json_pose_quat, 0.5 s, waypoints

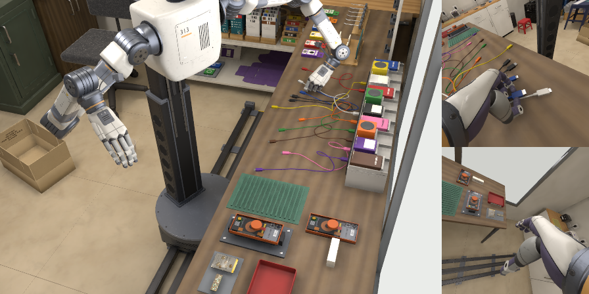R 360 -479 372, 0 0 -100, 100 0 0, 96, tips 15 -12 123, 21 106 124, 4 106 125, -13 107 122, -28 104 102. L 224 551 -3, -34 -4 -94, -12 99 0, 5, tips 19 -32 107, 18 -60 108, 7 -45 63, -10 -43 56, -22 -42 51. Base. Camera 1319 -883 1237, -58 47 -66, 67 74 -6
{"right": {"position": [0.360, -0.479, 0.372], "rotation": [0.000, 0.707, 0.707, 0.000], "gripper": 0.096, "thumb": [0.015, -0.012, 0.123], "index": [0.021, 0.106, 0.124], "middle": [0.004, 0.106, 0.125], "ring": [-0.013, 0.107, 0.122], "little": [-0.028, 0.104, 0.102]}, "left": {"position": [0.224, 0.551, -0.003], "rotation": [0.175, 0.059, -0.983, 0.011], "gripper": 0.005, "thumb": [0.019, -0.032, 0.107], "index": [0.018, -0.060, 0.108], "middle": [0.007, -0.045, 0.063], "ring": [-0.010, -0.043, 0.056], "little": [-0.022, -0.042, 0.051]}, "base": [0.000, 0.000, 0.000]}

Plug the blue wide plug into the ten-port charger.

{"left": {"position": [0.225, 0.552, 0.022], "rotation": [0.174, 0.097, -0.980, 0.017], "gripper": 0.000, "thumb": [0.018, -0.037, 0.104], "index": [0.019, -0.054, 0.106], "middle": [0.007, -0.045, 0.064], "ring": [-0.011, -0.043, 0.057], "little": [-0.021, -0.042, 0.052]}}
